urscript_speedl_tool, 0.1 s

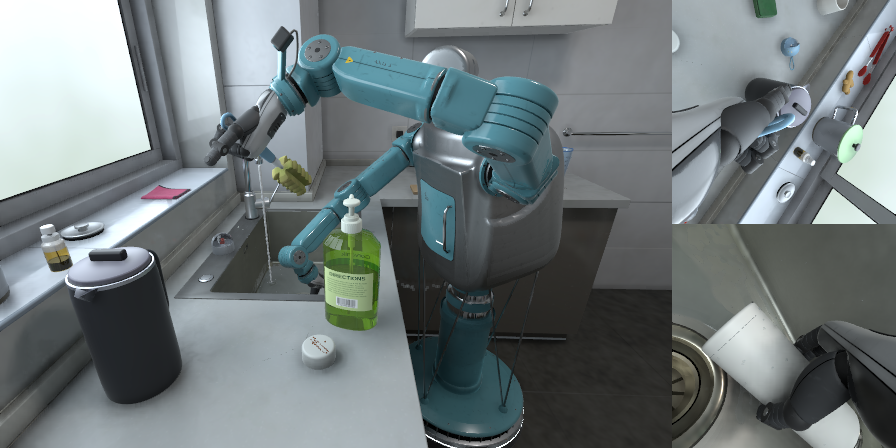R -43 673 893, -3 99 -12, 95 7 31, 49, tips 15 16 124, 20 80 125, 4 81 125. L -213 73 532, -100 0 2, 1 -93 37, 0, tips 64 -96 79, 22 -45 60, 4 -44 55. Base. Camera 695, -1 39 92, 100 1 0

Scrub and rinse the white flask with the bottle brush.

speedl(in_tool([0.000, 0.000, 0.000, 0.00, 0.00, 0.00]), a=5) # right
rq_move(162) # right
set_thumb([0.000, 0.000, 0.000]) # right
set_index([0.000, 0.000, 0.000]) # right
set_middle([0.000, 0.000, 0.000]) # right
speedl(in_tool([0.000, 0.000, 0.000, 0.00, 0.00, 0.00]), a=5) # left
rq_move(255) # left
set_thumb([0.000, 0.000, 0.000]) # left
set_index([0.000, 0.000, 0.000]) # left
set_middle([0.000, 0.000, 0.000]) # left
set_base([0.000, 0.000, 0.00])
